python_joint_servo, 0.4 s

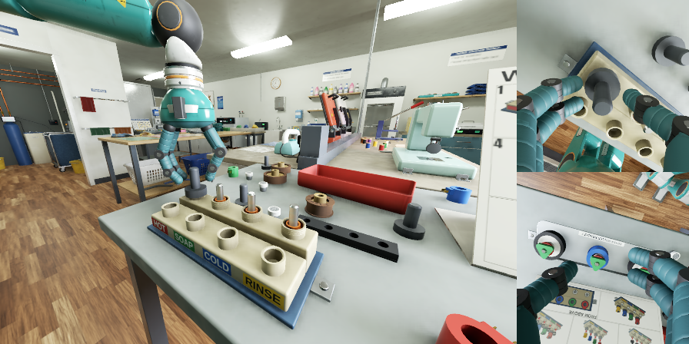R joints 103 89 -66 116 116 -101 -68, 361 -292 242, 1 0 -100, -52 86 0, 49, tips 0 -34 146, 12 33 147, -12 33 147. L joints 31 109 -24 130 -76 77 -2, 299 382 89, 0 0 -100, 75 -66 0, 39, tips 0 28 145, 12 -27 147, -12 -27 147. Torso joints 482. Base. Camera 172 68 185, 66 70 -28, 73 -68 0
right.servo_j([1.794, 1.557, -1.157, 2.027, 2.017, -1.759, -1.181])
right.gripper.move(0.049)
right.move_thumb(0.000, -0.034, 0.146)
right.move_index(0.012, 0.033, 0.147)
right.move_middle(-0.012, 0.033, 0.147)
left.servo_j([0.540, 1.903, -0.417, 2.261, -1.327, 1.345, -0.032])
left.gripper.move(0.039)
left.move_thumb(0.000, 0.028, 0.145)
left.move_index(0.012, -0.027, 0.147)
left.move_middle(-0.012, -0.027, 0.147)
torso.move(0.482)
base.move(0.000, 0.000, 0.000)

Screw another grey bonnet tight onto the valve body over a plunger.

right.servo_j([1.804, 1.560, -1.150, 2.028, 2.020, -1.765, -1.178])
right.gripper.move(0.050)
right.move_thumb(0.000, -0.035, 0.146)
left.servo_j([0.771, 1.739, -0.359, 2.146, -1.287, 1.657, 0.254])
left.gripper.move(0.030)
left.move_thumb(0.000, 0.023, 0.144)
left.move_index(0.012, -0.022, 0.146)
left.move_middle(-0.012, -0.022, 0.146)
torso.move(0.480)
